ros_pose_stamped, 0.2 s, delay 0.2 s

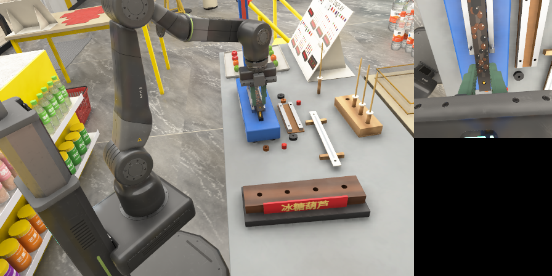R 496 -155 111, 0 0 -100, 72 -69 0, 21. Base. Camera -206 -726 664, 50 63 -60, 70 -70 -15
pose: {position: {x: 0.4961, y: -0.1547, z: 0.1114}, orientation: {x: -0.921, y: -0.391, z: 0.002, w: 0.000}}
gripper: {position: 0.0207}
base: {forward: 0.0000, left: 0.0000, turn_left: 0.000}

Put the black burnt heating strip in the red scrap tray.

pose: {position: {x: 0.4823, y: -0.1664, z: 0.1444}, orientation: {x: -0.921, y: -0.391, z: 0.002, w: 0.001}}
gripper: {position: 0.0000}
